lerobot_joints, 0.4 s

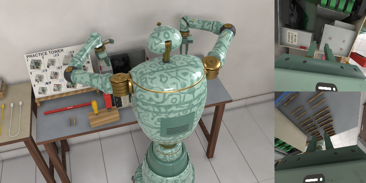R joints 107 46 -104 93 -105 111 24, 463 -245 1031, -26 7 -96, -24 -97 0, 25. L joints 83 56 -69 100 131 -111 -11, 488 270 1043, 1 -25 -97, -100 -1 -1, 28. Torso joints 346. Base. Camera -1016 329 2238, 70 -11 -70, -21 -98 -6
{"right_j1.pos": 107.1, "right_j2.pos": 45.6, "right_j3.pos": -104.2, "right_j4.pos": 93.0, "right_j5.pos": -105.4, "right_j6.pos": 110.5, "right_j7.pos": 23.5, "right_grip.pos": 23, "left_j1.pos": 83.4, "left_j2.pos": 56.5, "left_j3.pos": -68.9, "left_j4.pos": 99.6, "left_j5.pos": 130.9, "left_j6.pos": -111.0, "left_j7.pos": -10.8, "left_grip.pos": 26, "t1.pos": 346.1, "forward.pos": 0.0, "left.pos": 0.0, "turn_left.pos": 0.0}

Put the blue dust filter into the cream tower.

{"right_j1.pos": 107.0, "right_j2.pos": 37.7, "right_j3.pos": -107.2, "right_j4.pos": 86.0, "right_j5.pos": -106.3, "right_j6.pos": 110.7, "right_j7.pos": 6.2, "right_grip.pos": 23, "left_j1.pos": 82.6, "left_j2.pos": 74.0, "left_j3.pos": -66.6, "left_j4.pos": 114.1, "left_j5.pos": 138.0, "left_j6.pos": -111.5, "left_j7.pos": -12.6, "left_grip.pos": 26, "t1.pos": 346.1, "forward.pos": 0.0, "left.pos": 0.0, "turn_left.pos": 0.0}
